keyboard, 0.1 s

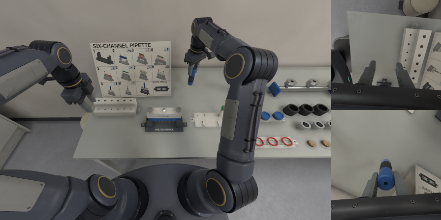R 149 474 580, 0 100 0, -79 0 -61, 31. L -305 431 323, 0 100 0, -1 0 100, 42. Base. Head -6 55. Camera 1408, 0 82 57, 100 0 0

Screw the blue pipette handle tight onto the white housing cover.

R> a10 r8 s17 q10 x6
